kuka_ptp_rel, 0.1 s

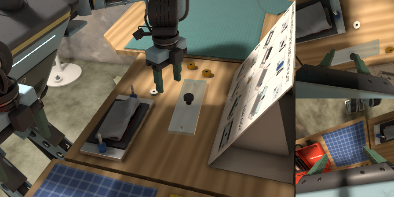R joints 134 63 -72 133 113 -106 74, 359 -261 192, 0 0 -100, 0 100 0, 110. L joints 126 40 -85 112 -86 95 -129, 475 162 99, 0 0 -100, 36 93 0, 61. Torso joints 306. Camera 799 -549 635, -39 70 -60, 90 42 -9

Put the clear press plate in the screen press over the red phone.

L: PTP_REL {A1 -0.10, A2 0.31, A3 0.02, A4 -0.96, A5 -0.17, A6 0.03, A7 2.45}
L: GRIP(56.8)
